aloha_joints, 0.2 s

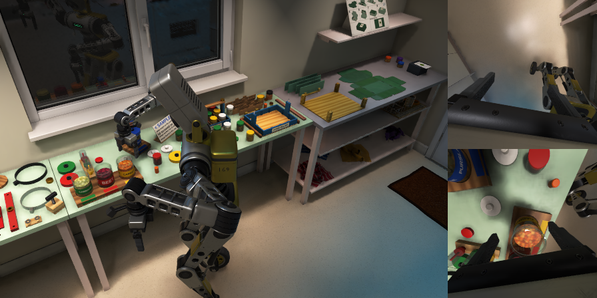R joints 89 61 -95 109 -92 85 -9, 420 -270 146, 0 0 -100, -84 54 0, 103. L joints 52 121 -29 126 -59 99 -162, 221 413 335, 0 0 -100, 0 -100 0, 110. Torso joints 411. Base. Camera -12 1185 1307, -4 -78 -62, -100 4 1
[0.903, 2.115, -0.511, 2.200, -1.030, 1.727, -2.835, 1.00, 1.557, 1.057, -1.654, 1.900, -1.609, 1.479, -0.152, 0.94, 0.411, 0.000, 0.000, 0.000]

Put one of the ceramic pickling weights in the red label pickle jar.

[0.901, 2.114, -0.510, 2.199, -1.031, 1.727, -2.835, 1.00, 1.500, 1.148, -1.668, 1.852, -1.646, 1.419, -0.132, 0.64, 0.411, 0.000, 0.000, 0.000]
